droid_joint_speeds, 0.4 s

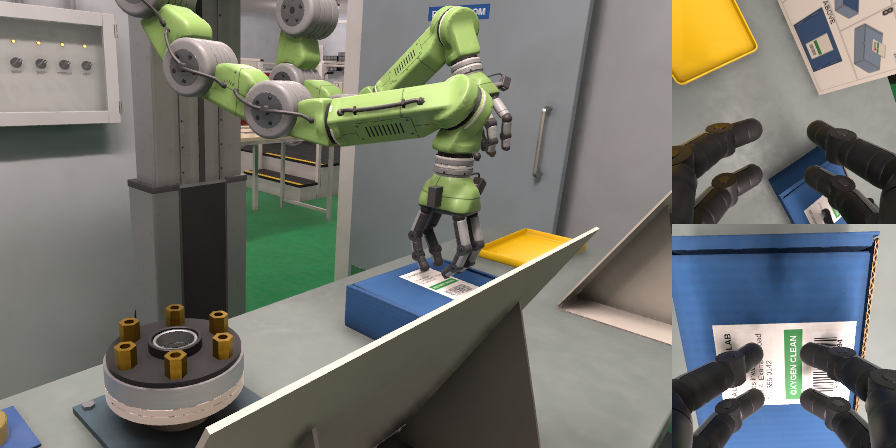R joints -18 36 21 44 135 126 158, 620 -21 980, 0 0 -100, 100 -8 0, 25, tips 19 -21 148, 18 19 147, -18 19 147, -18 -23 148. L joints 6 -11 68 77 127 142 -90, 559 238 1142, 42 0 -91, 79 -50 37, 30, tips 18 23 146, 18 -23 147, -18 -23 147, -18 23 147. Torso joints 820. Base. Camera 1010 -759 1269, -62 74 -27, 76 65 5

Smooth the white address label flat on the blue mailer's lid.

[-0.03, -0.21, 0.07, 0.17, -0.03, 0.04, 0.00, 0.82, 0.000, 0.000, 0.000, 0.000, 0.000, 0.000, 0.000, 0.000, 0.000, 0.000, 0.001, -0.003, 0.00, 0.01, -0.01, 0.00, 0.00, 0.00, 0.00, 0.76, 0.000, 0.000, 0.000, 0.000, 0.000, 0.000, 0.000, 0.000, 0.000, 0.000, 0.000, 0.000, 0.000, 0.000, 0.000, 0.000]
